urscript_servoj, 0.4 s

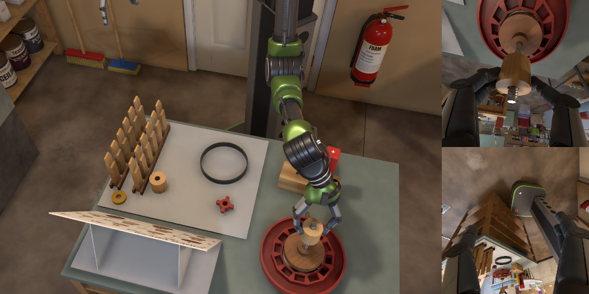R joints 40 0 114 36 -102 144, 389 -378 231, -19 25 -95, -96 -27 12, 126, tips 0 -75 146, 12 74 147, -12 74 147. L joints 60 14 91 -34 -77 -89, 330 743 211, 31 31 -90, -78 62 -6, 44, tips 0 31 145, 12 -30 146, -12 -31 147. Torso joints 837. Base. Camera 802 1046 1233, -32 -51 -80, -85 52 0
servoj([0.6906, 0.0004, 1.9982, 0.6350, -1.7865, 2.5080]) # right
rq_move(0) # right
set_thumb([0.000, -0.075, 0.146]) # right
set_index([0.012, 0.074, 0.147]) # right
set_middle([-0.012, 0.074, 0.147]) # right
servoj([1.0524, 0.2504, 1.5797, -0.5890, -1.3470, -1.5518]) # left
rq_move(166) # left
set_thumb([0.000, 0.031, 0.145]) # left
set_index([0.012, -0.030, 0.146]) # left
set_middle([-0.012, -0.031, 0.147]) # left
set_torso([0.837])
set_base([0.000, 0.000, 0.0000])

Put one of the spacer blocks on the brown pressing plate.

servoj([1.0513, 0.2348, 1.4171, -0.6207, -1.1990, -1.4437]) # left
rq_move(195) # left
set_thumb([0.000, 0.015, 0.141]) # left
set_index([0.012, -0.018, 0.143]) # left
set_middle([-0.012, -0.017, 0.144]) # left
set_base([0.000, 0.000, 0.0002])
